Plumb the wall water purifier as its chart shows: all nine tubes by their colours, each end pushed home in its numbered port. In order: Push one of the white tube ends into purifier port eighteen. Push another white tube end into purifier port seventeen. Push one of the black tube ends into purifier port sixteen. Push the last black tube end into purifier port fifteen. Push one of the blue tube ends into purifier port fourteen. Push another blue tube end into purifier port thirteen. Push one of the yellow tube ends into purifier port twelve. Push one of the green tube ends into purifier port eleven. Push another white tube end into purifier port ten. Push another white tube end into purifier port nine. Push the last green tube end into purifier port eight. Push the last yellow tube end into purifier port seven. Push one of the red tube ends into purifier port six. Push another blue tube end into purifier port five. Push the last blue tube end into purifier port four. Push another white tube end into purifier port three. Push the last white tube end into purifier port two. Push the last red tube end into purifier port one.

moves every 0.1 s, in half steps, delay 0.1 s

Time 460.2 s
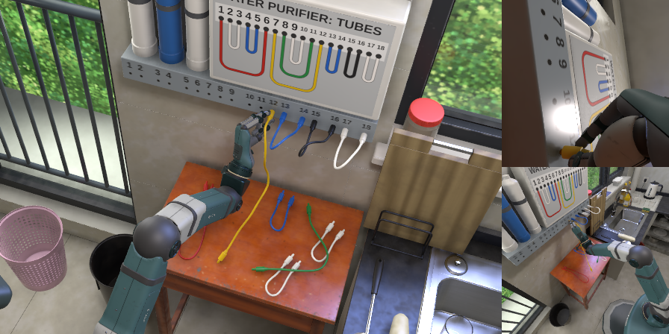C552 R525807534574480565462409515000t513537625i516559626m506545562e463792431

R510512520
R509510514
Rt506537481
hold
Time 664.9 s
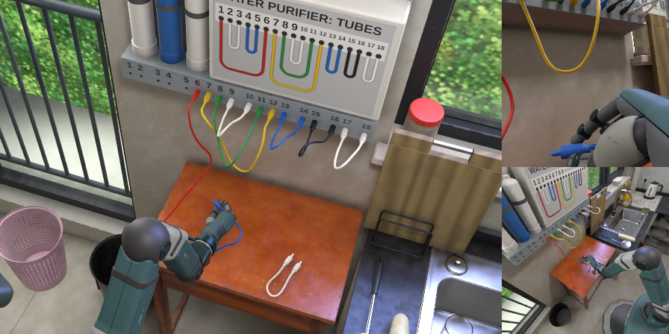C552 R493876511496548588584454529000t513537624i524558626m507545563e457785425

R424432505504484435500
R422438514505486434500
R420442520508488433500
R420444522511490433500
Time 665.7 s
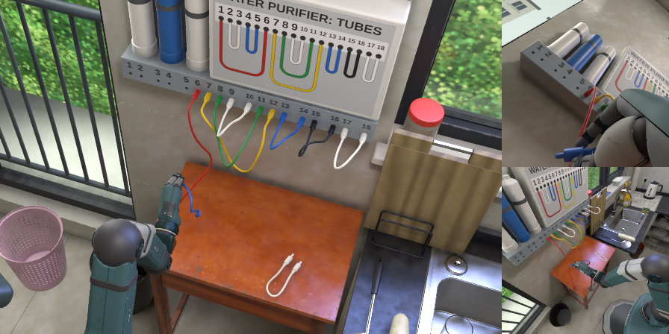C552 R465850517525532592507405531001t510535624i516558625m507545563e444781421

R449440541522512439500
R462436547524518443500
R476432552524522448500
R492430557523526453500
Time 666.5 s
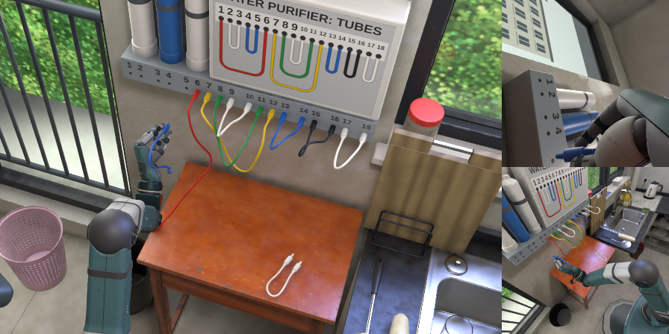C552 R458821536555476580443419515001t510535624i516558625m507545563e440786431

R529456545510520483500
R527464538507514488500
R523474530503510492500
R517482520504506495500
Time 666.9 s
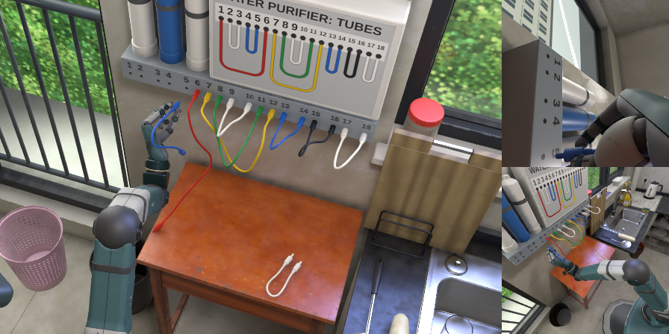C552 R464811545562463569435426518001t510535624i516558625m507545563e442790436

R512490514502504497500t507522492i504479492m500500499
R507494510t506515495i502486495
Rt506513496i501488496
R502498501
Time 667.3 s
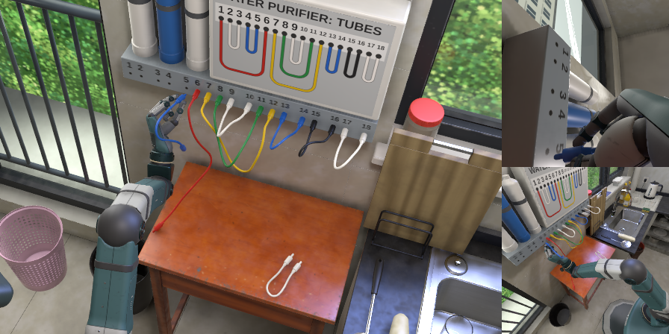C552 R467808549563460566434428519002t510535624i518558626m507545562e443791438

hold
Ri501488496
hold
hold
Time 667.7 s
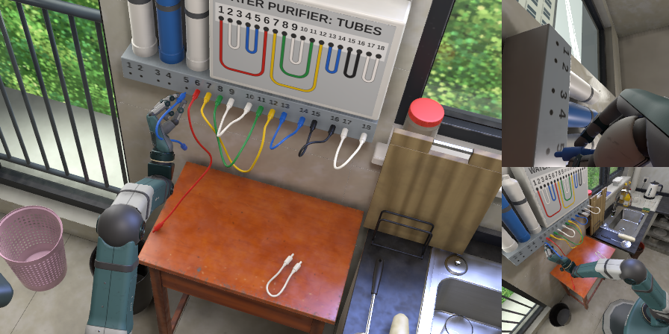C552 R467808549563460566434428520002t512534625i517558626m507545562e443791438

hold
hold
hold
hold
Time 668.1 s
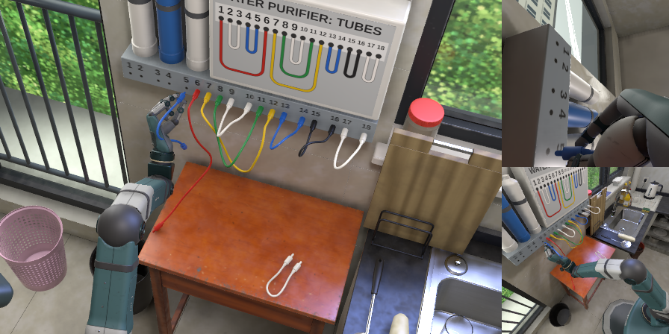C552 R467808549563460567434427519003t514534625i516559626m507545562e443791438

hold
hold
hold
hold
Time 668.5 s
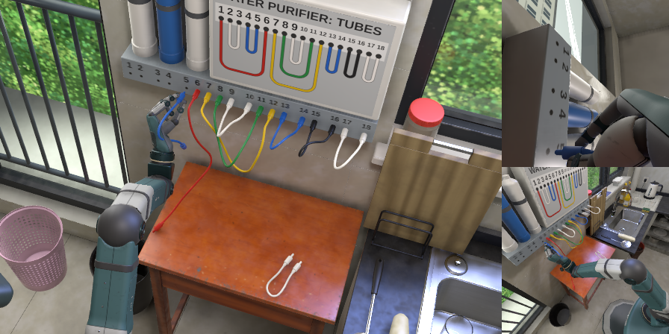C552 R467808549563460567434427519003t514534625i516559626m507545562e443791437

hold
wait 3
Rt501514496
hold
hold
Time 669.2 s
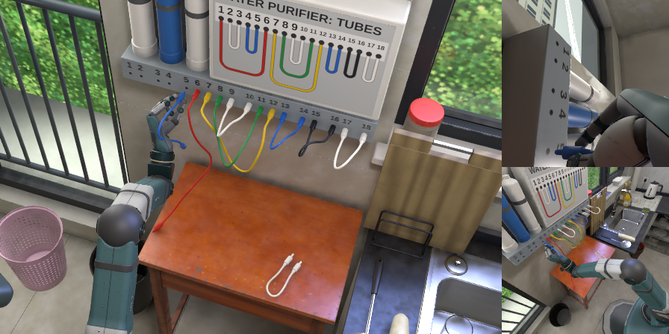C552 R467808549563460567434427519003t514534625i516559626m507545562e443791438

hold
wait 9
Rt500514496
hold
hold
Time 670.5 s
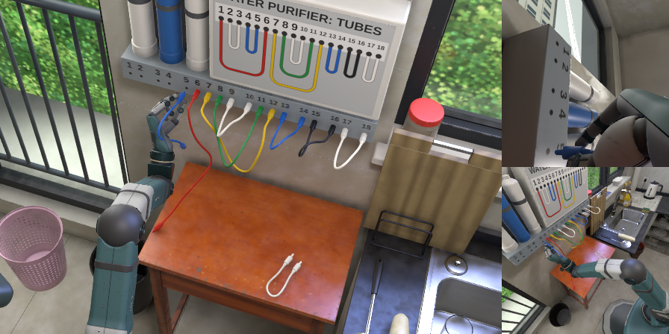C552 R467808549563460567434427519003t513534625i516559626m507545562e443791438

hold
hold
hold
hold
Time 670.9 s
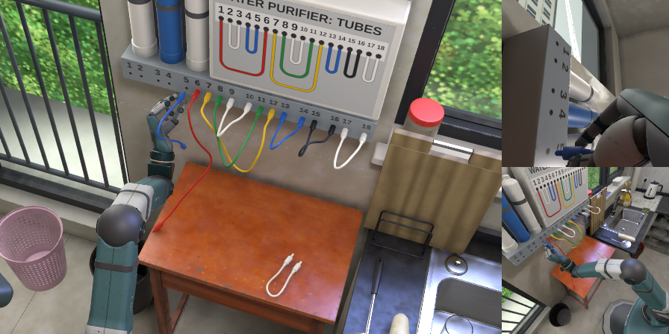C552 R467808549563460567434427519002t513534625i516559626m507545562e443791438

hold
hold
hold
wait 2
R502500504502498504500
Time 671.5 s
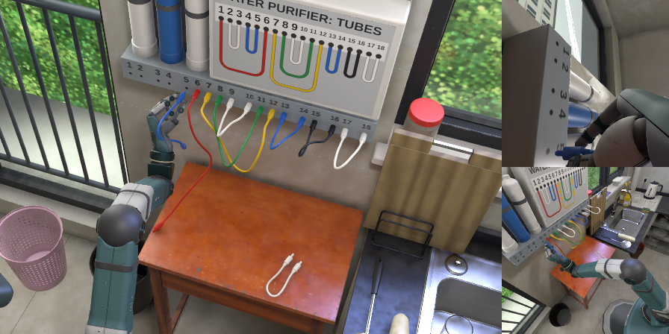C552 R467808549563460567434427519002t513534625i516559626m507545562e443791438

R504498508504494505500
R507500510504494505500
R506500509505498504500
hold
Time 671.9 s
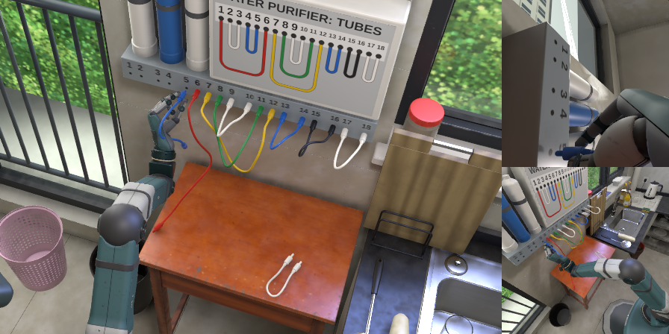C552 R467808550562461568435425516002t513534625i516559626m507545562e443792439

R500500503
R500498500500500500500
hold
R500500500
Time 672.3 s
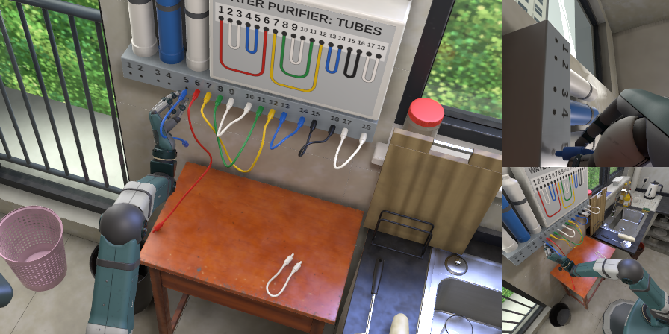C552 R468807551562460567436425515002t513534625i516559626m507545562e444793440

hold
hold
hold
hold
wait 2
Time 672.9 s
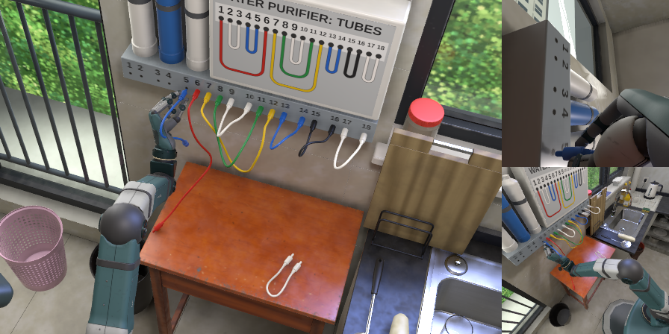C552 R468807551562460567436425515002t513534625i516559626m507545562e444793440

hold
hold
hold
hold
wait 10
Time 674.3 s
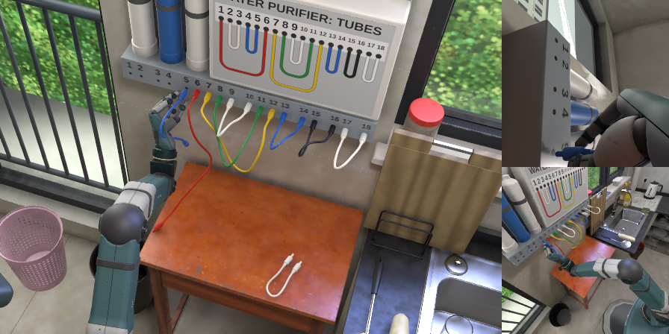C552 R468807551562460567436425515002t512534625i516559626m507545562e444793440

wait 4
Rt503514496
hold
hold
R500500500503496502500
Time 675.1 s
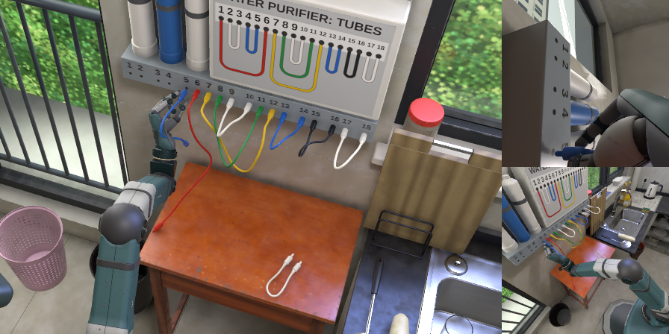C552 R468807551562460567436425515003t513534625i516559626m507545562e444793440

R500500500505492506500
R502502504505492506500
R503500510
R505500514
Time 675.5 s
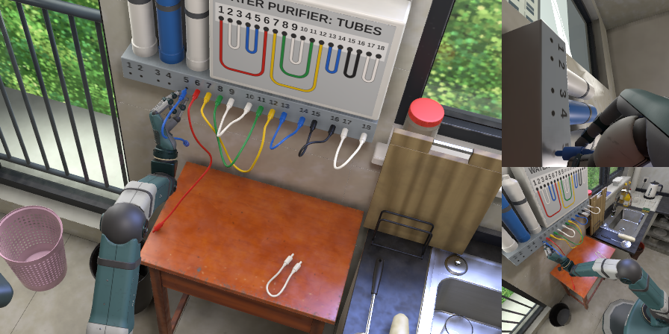C552 R468808552560460569438423510003t513534625i516559626m507545562e444794441

R505500514
R504502508
Rt503516495i502485495
Rt504518494i503482493
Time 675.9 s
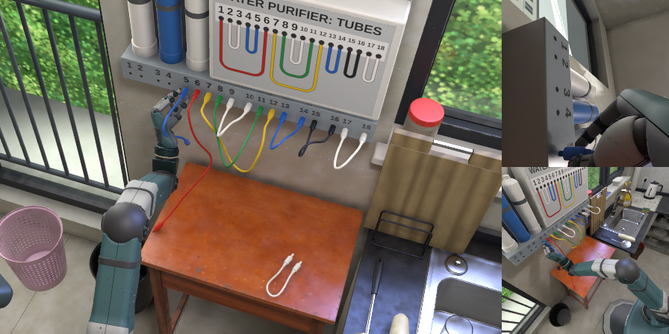C552 R469808553561460569438422509002t512535625i516559626m507545562e444796442

Rt504521493i503480492
R502500504500500500500t505525490i505476489m500500501
R502500507500498503500t507535483i507466482
R503502512501494506500t507537482i507465481
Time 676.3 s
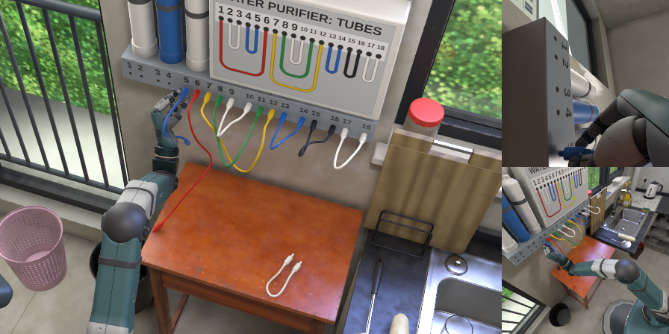C552 R469808553560459569438422509001t512535625i516558626m507545563e444796442

R505504516i507465480
R505504516
R508506516t509536482
R510508517
